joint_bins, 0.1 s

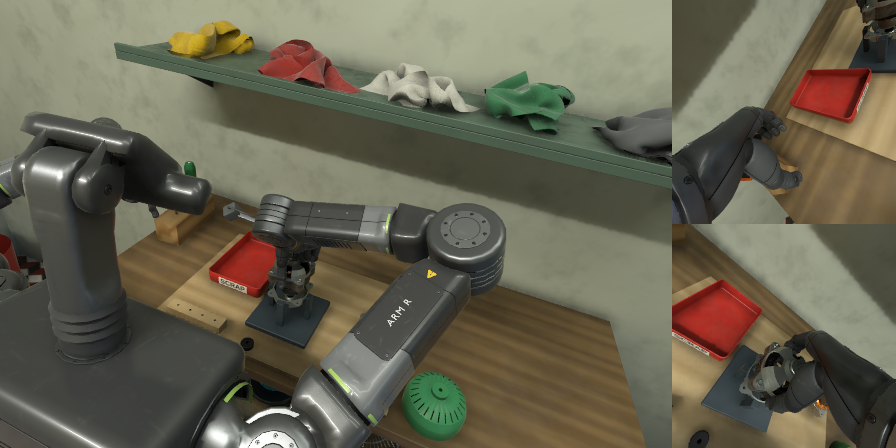R joints 128 25 -106 121 74 -77 98, 450 -36 154, 0 0 -100, 100 0 0, 73, tips 15 3 125, 24 91 126, 6 91 125, -10 43 56, -22 42 51. L joints 90 72 -64 105 94 -71 -2, 500 317 165, 0 0 -100, -82 57 0, 69, tips 15 -4 124, 21 -89 125, 4 -89 125, -13 -89 122, -27 -91 108. Torso joints 200. Base. Camera -126 -300 711, 79 24 -56, 36 -93 11

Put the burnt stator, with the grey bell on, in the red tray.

133 127 130 124 135 127 123 155 128 128 128 128 128 128 128 128 128 128 128 128 128 128 128 128 128 128 128 128 128 128 185 128 128 128 128 128 128 128 128 128 128 128 128 128 128 128 128 128 128 128
